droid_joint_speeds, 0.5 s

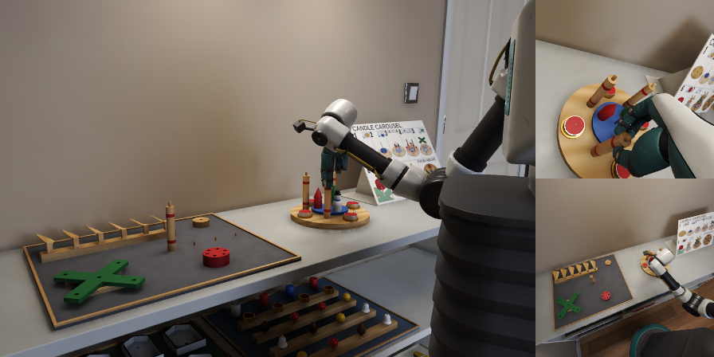R joints 23 13 99 -22 -104 57, 477 -396 946, 1 0 -100, 36 -93 0, 13, tips 14 33 124, 24 60 125, 6 61 125, -10 41 57, -22 41 52. Torso joints 377. Base. Camera 127 765 1205, 41 -89 -20, -91 -42 0

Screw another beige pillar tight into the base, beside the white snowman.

[-0.46, 0.80, 0.50, 1.58, 0.68, -1.11, 0.81, -0.003, -0.014, 0.002, 0.002, 0.008, 0.002, 0.000, 0.009, 0.002, 0.000, -0.002, 0.004, 0.000, -0.002, 0.003, 0.000, 0.000, 0.000, 0.000]
